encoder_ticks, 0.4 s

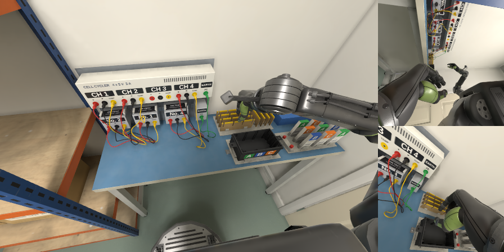R joints 80 65 -72 135 49 -91 77, 437 -248 249, 12 -4 -99, 97 -20 13, 9, tips 15 30 124, 15 64 125, 6 44 75, -10 40 67, -22 39 60. L joints -45 13 12 76 145 -105 -17, 70 212 48, -6 -75 66, -96 22 15, 10, tips 15 -34 125, 21 -59 126, 4 -59 126, -13 -60 122, -28 -62 109. Torso joints 444. Base. Head -9 49. Camera 97 -12 611, 65 -10 -75, -15 -99 0
2954,2786,1230,3585,2607,1010,2925,9,15,30,124,15,64,125,6,44,75,-10,40,67,-22,39,60,1540,2192,2188,2911,3694,858,1851,10,15,-34,125,21,-59,126,4,-59,126,-13,-60,122,-28,-62,109,444,0,0,2048,1951,2601

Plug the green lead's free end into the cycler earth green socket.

2957,2900,1266,3642,2670,1040,2889,9,15,29,124,15,64,126,6,44,75,-10,40,67,-21,39,59,1540,2192,2188,2911,3694,859,1851,10,15,-34,125,21,-59,126,4,-59,126,-13,-60,122,-28,-61,109,444,0,0,2048,1951,2601
